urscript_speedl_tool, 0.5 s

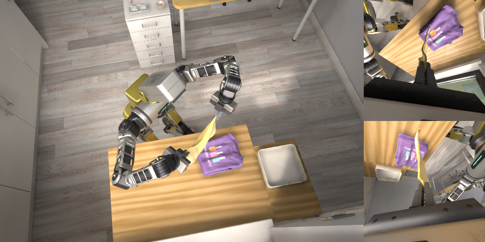R -27 1075 316, 41 76 50, -77 0 64, 4. L 120 1072 491, -24 93 -28, 77 0 -64, 3. Base. Camera 1459, -4 91 40, 100 4 0

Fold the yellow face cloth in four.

speedl(in_tool([0.001, 0.002, -0.001, 0.01, 0.00, 0.01]), a=5) # right
rq_move(255) # right
speedl(in_tool([-0.002, 0.001, 0.001, 0.00, 0.00, 0.00]), a=5) # left
rq_move(255) # left
set_base([0.000, 0.000, -0.552])
